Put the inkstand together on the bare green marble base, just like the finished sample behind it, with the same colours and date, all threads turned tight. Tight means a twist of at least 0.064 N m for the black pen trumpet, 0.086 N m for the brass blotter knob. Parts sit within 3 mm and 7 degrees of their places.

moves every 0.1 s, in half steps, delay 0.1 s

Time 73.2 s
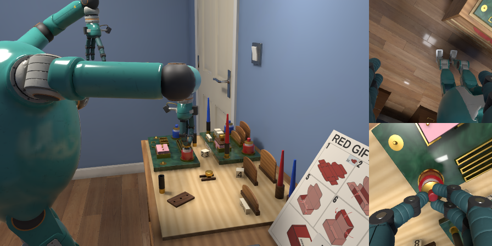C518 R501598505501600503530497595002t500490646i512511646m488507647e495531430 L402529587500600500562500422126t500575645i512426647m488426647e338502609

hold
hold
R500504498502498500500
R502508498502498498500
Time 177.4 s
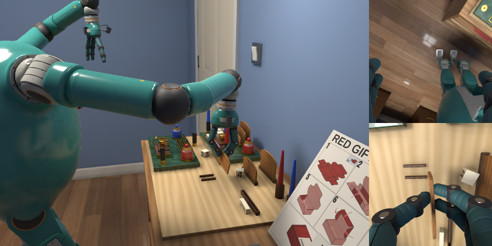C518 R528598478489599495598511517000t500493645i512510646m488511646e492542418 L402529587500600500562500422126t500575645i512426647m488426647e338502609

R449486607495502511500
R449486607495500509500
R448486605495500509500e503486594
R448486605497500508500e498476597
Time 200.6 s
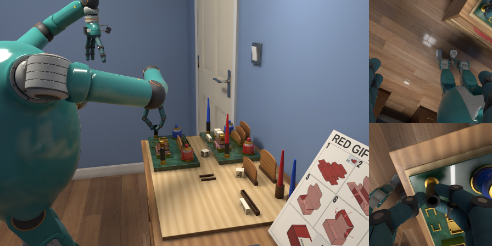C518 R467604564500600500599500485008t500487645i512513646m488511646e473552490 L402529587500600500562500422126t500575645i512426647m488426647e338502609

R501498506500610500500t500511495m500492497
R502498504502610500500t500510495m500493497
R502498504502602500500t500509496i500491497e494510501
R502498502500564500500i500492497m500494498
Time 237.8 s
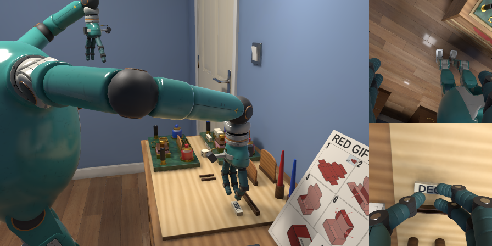C518 R534608430500600500469500595012t500485645i512515646m488512647e477528386 L402529587500600500562500422126t500575645i512426647m488426647e338502609

Rt500504500i500496500m500495500
Rt500504500i500495500m500495500
Rt500504500i500495500
R500502498t500490500i500508500m500513499
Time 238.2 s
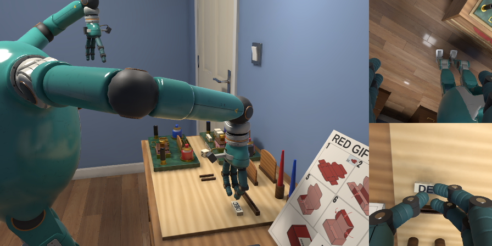C518 R534608430500600500469500595002t500489645i512511646m488506647e477528386 L402529587500600500562500422126t500575645i512426647m488426647e338503609

R500504498t500481501i500518500m500522500
R500506498t500473500i500526500m500525500
R500508498t500476500i500524500m500526500
R500510500
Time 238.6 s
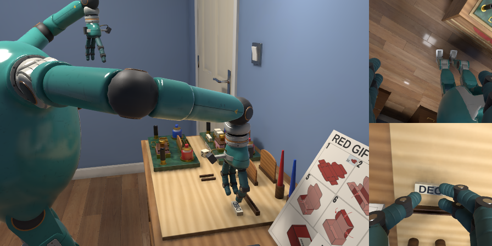C518 R534608429500600500469500595031t500475646i512523647m488522647e477529386 L402529587500600500562500422126t500575645i512426647m488426647e338503609

R500510500
R500510500
R500510500
R500510500
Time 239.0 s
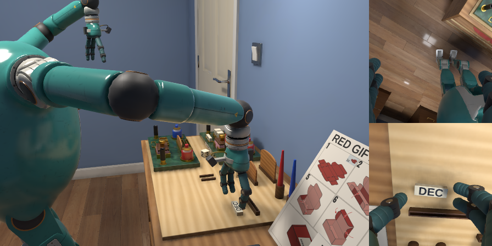C518 R534611429500600500469500595062t500459645i512539646m488539646e477530386 L402529587500600500562500422126t500575645i512426647m488426647e338503609

R500508500
R500508500
R500508500
R500510500
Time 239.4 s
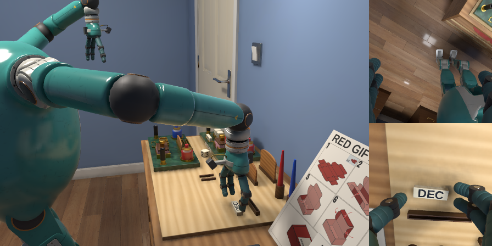C518 R534612429500600500469500595063t500459645i512539646m488539646e477531386 L402529587500600500562500422126t500575645i512426647m488426647e338503609

R500508500
R500506500
R500506500
R500506500
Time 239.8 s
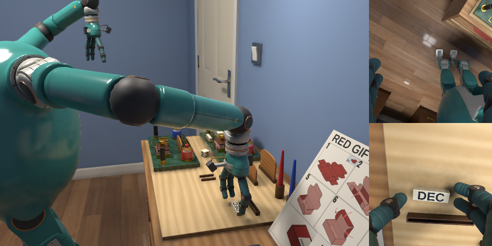C518 R534614429500600500469500595063t500459645i512539646m488539646e477532387 L402529587500600500562500422126t500575645i512426647m488426647e338503609

hold
hold
hold
R500508500
R500516500
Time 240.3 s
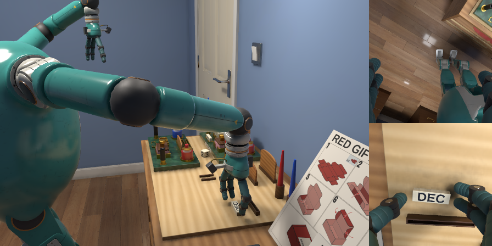C518 R534615429500600500469500595063t500459645i512539646m488539646e477532387 L402529587500600500562500422126t500575645i512426647m488426647e338503609

R500518500
R500512500
R500508500
R500506500
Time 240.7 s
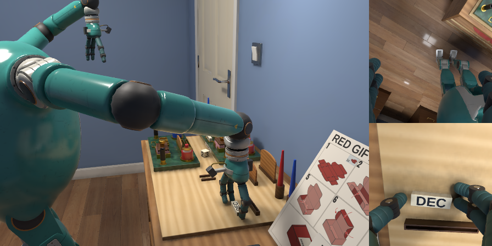C518 R534618429500600500469500595063t500459645i512539646m488539646e477534387 L402529587500600500562500422126t500575645i512426647m488426647e338503609

hold
hold
R500504500500498502500t500504500i500496500m500496500
Rt500505500i500495500m500495500
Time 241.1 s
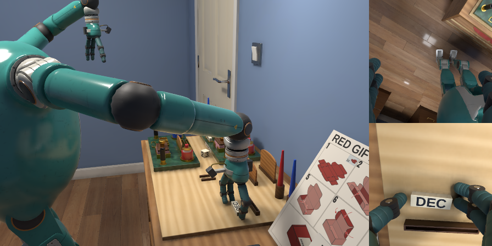C518 R534618429500600500469500595063t500459645i512539646m488539646e477535387 L402529587500600500562500422126t500575645i512426647m488426647e338503609

R500504500500500500500
Rt500505500i500495500m500495500
Rt500505500i500495500m500495500
Rt500505500m500495500
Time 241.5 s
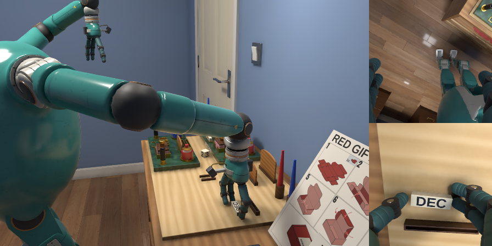C518 R534618429500600500468500595057t500461645i512535646m488536646e478535387 L402529587500600500562500422126t500575645i512426647m488426647e338503609

Rt500505500i500495500m500495500
Rt500505500i500495500m500495500
Rt500505500i500495500m500495500
Rt500501500i500495500m500499500
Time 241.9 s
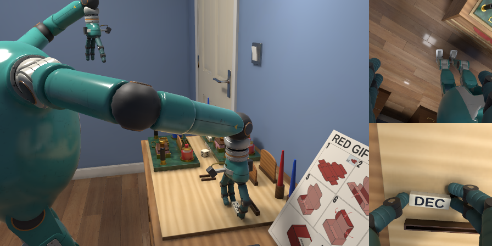C518 R534618429500600500468500595052t500463646i512530647m488533647e478535387 L402529587500600500562500422126t500575645i512426647m488426647e338503609

Ri500495500
Ri500495500
Ri500495500
Ri500495500
Rt500501500i500495500
Rt500501500i500495500
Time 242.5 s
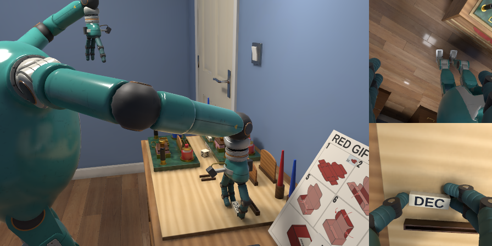C518 R534618429500600500468500595050t500462646i512525647m488533647e478535387 L402529587500600500562500422126t500575645i512426647m488426647e338503609

Ri500494500
R500502498
R500498498i500494500
R500490498i500493499
R500478500i500494500
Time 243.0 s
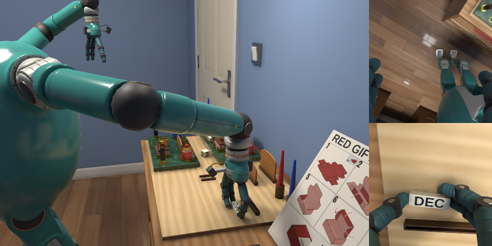C518 R534618429500600500468500595047t500462646i512520647m488533647e477535387 L402529587500600500562500422126t500575645i512426647m488426647e338503609

R500470500i500494500
R500466500i500495500
R500464500i500494500
R500468500i500494500
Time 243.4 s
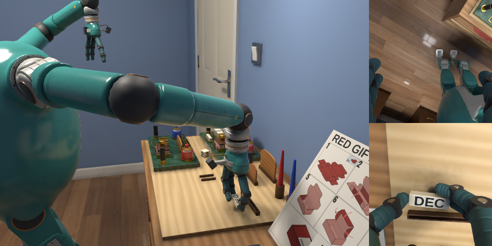C518 R534611429500600500468500595044t500462646i512513647m488533647e477531386 L402529587500600500562500422126t500575645i512426647m488426647e338502609

R500480500i500494500
Ri500494500
Rt500502500i500498499m500499500
Rt500506499i500497498m500496499
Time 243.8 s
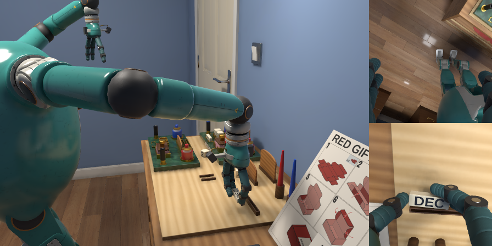C518 R534608429500600500468500595041t500462646i512507647m488533647e477528386 L402529587500600500562500422126t500575645i512426647m488426647e338502609

Rm500495499
Rt500506499i500498499m500494499
Re498520496
Rm500493499e495532495
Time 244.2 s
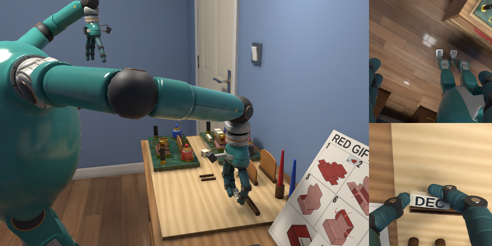C518 R534607429500600500468500595037t500465645i512505645m488533647e477528386 L402529587500600500562500422126t500575645i512426647m488426647e338503609

R500502500e496534497
Ri500499500e496534497
Re496540499
R500502500500502500500e496534499
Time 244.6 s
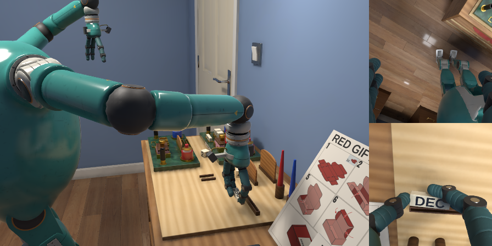C518 R534608429500600500468500595037t500465645i512504645m488533647e475535385 L402530587499600500562500422126t500575645i512426647m488426647e338502609

R500492500500510498500e496514497
R494494499498524500500
R494486501500548500500
R492486503500568502500
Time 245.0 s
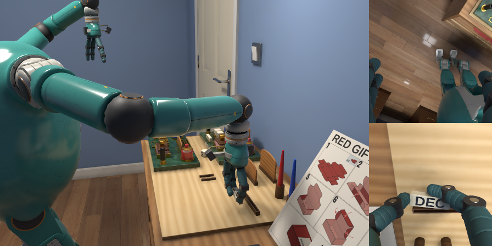C518 R533606429500600500482500598037t500465645i512504645m488533647e474539384 L402529587500600500562500422126t500575645i512426647m488426647e338503609

R490490503500580502500
R488492503500588500500
R488494503500590500500
R488494503500588502500
